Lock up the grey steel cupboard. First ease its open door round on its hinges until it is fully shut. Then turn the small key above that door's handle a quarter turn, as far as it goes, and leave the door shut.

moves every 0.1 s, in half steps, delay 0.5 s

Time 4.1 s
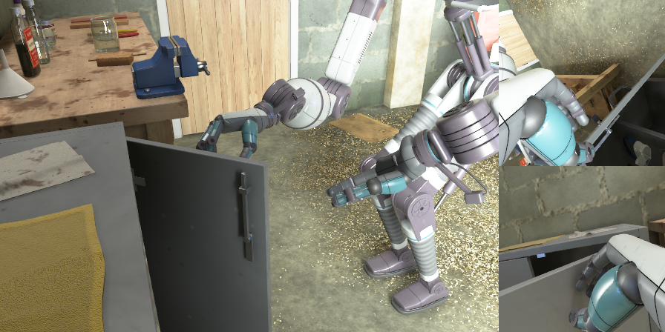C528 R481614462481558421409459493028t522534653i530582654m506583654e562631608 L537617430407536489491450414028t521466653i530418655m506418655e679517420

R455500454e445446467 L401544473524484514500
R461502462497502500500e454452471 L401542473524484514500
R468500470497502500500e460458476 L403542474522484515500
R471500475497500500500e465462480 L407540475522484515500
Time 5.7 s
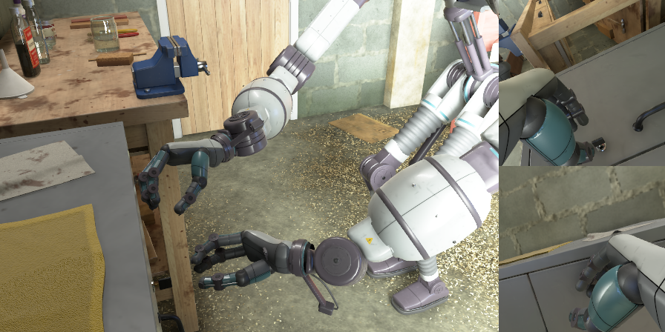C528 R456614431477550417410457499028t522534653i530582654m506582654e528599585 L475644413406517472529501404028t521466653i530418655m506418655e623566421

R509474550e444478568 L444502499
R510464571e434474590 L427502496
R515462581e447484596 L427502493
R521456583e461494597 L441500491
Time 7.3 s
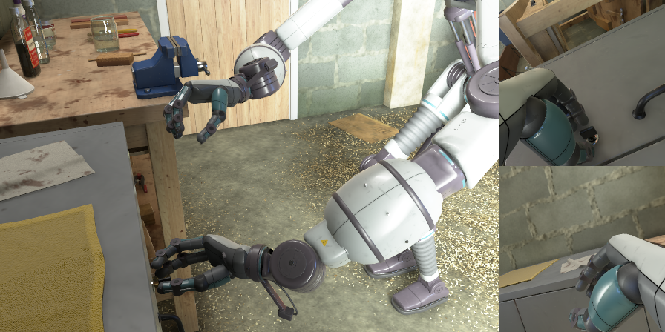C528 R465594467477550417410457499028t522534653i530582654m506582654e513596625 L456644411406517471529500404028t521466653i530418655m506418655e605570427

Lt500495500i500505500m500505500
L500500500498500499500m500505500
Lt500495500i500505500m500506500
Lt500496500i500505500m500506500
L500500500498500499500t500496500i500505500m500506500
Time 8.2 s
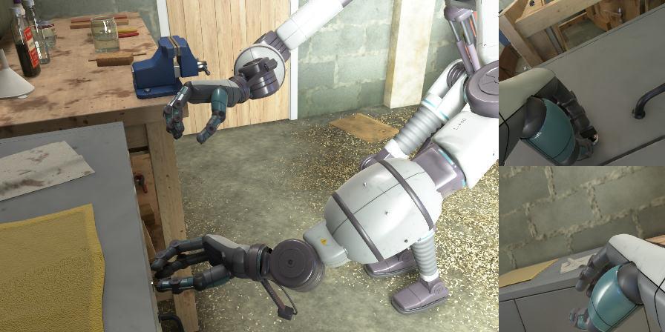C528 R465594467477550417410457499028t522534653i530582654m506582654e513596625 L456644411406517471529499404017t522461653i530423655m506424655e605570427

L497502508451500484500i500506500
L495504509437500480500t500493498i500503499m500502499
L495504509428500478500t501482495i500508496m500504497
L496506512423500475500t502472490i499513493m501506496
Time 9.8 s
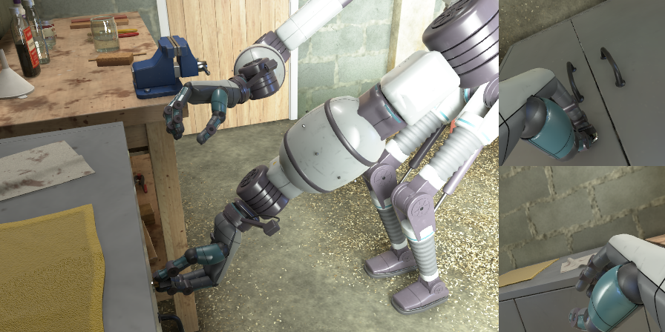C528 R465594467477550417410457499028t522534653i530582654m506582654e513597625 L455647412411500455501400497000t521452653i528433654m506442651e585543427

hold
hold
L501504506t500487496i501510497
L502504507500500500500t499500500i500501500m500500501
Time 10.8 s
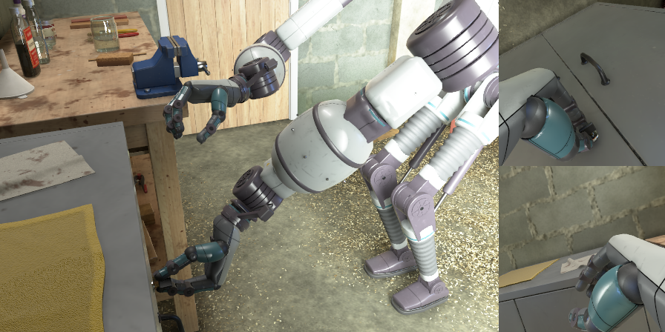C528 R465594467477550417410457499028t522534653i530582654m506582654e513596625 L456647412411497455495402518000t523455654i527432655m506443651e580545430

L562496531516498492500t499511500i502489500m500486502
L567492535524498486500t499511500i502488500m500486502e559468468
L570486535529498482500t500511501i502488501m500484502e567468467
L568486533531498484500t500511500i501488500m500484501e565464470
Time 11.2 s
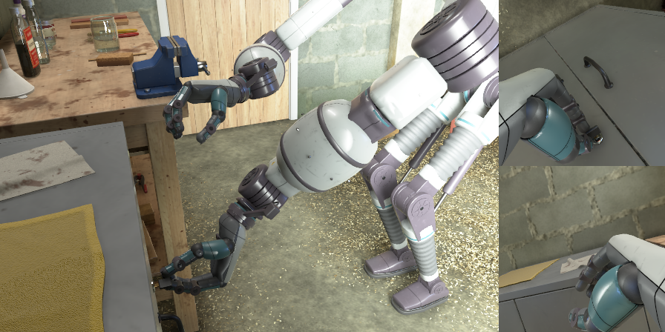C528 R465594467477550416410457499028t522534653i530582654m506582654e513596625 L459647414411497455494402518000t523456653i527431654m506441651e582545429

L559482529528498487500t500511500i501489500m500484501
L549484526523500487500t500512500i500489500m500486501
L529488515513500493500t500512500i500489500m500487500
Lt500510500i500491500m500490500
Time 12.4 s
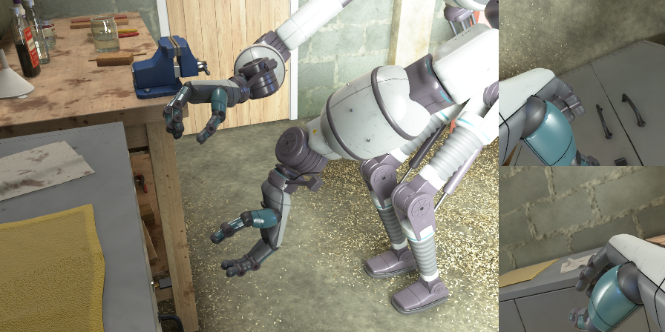C528 R465594467477550417410457499028t522534653i530582654m506582654e513596625 L484644427414526457478403487071t521488653i530397655m506397654e604533418

hold
hold
hold
hold
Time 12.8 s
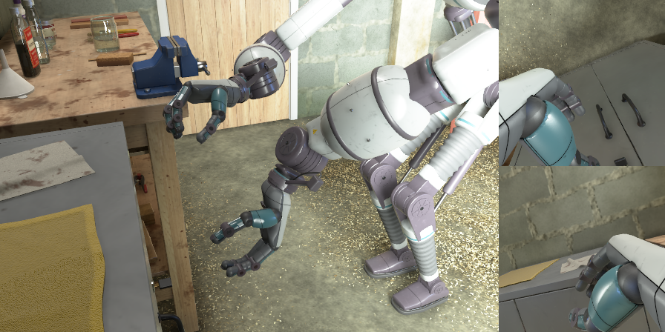C528 R465594467477550417410457499028t522534653i530582654m506582654e513596625 L484644427414526457478403487070t521487653i530397655m506397654e603533418

hold
hold
hold
hold
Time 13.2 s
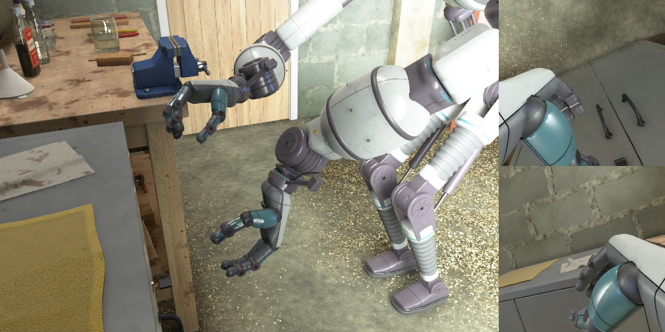C528 R465594467477550417410457499028t522534653i530582654m506582654e513596625 L484644427414526457478403487070t521487653i530397655m506397654e603533418

done
